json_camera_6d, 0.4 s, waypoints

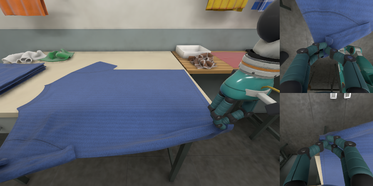R 224 78 305, -1 81 59, -100 0 -1, 0, tips 0 -3 142, 12 7 145, -12 1 143. L -288 141 204, 1 81 58, 100 -2 1, 0, tips 0 4 141, 12 -6 144, -12 -7 144. Base. Head 0 36. Camera 1058, 0 -81 -58
{"right": {"position": [0.224, 0.078, 0.305], "rotation": [0.008, 0.586, -0.811, -1.000, 0.001, -0.010], "gripper": 0.000, "thumb": [0.000, -0.003, 0.142], "index": [0.012, 0.007, 0.145], "middle": [-0.012, 0.001, 0.143]}, "left": {"position": [-0.288, 0.141, 0.204], "rotation": [-0.016, -0.584, 0.811, 1.000, -0.018, 0.007], "gripper": 0.000, "thumb": [0.000, 0.004, 0.141], "index": [0.012, -0.006, 0.144], "middle": [-0.012, -0.007, 0.144]}, "base": [0.000, 0.000, 0.000], "head": [-0.001, 0.622]}

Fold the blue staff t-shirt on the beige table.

{"right": {"position": [0.224, 0.075, 0.304], "rotation": [0.008, 0.585, -0.811, -1.000, 0.000, -0.010], "gripper": 0.000, "thumb": [0.000, 0.016, 0.129], "index": [0.012, -0.012, 0.136], "middle": [-0.012, -0.012, 0.136]}, "left": {"position": [-0.288, 0.133, 0.205], "rotation": [-0.016, -0.584, 0.811, 1.000, -0.018, 0.007], "gripper": 0.000, "thumb": [0.000, -0.014, 0.130], "index": [0.012, 0.009, 0.137], "middle": [-0.012, 0.011, 0.135]}, "base": [0.000, 0.000, 0.000], "head": [-0.001, 0.619]}
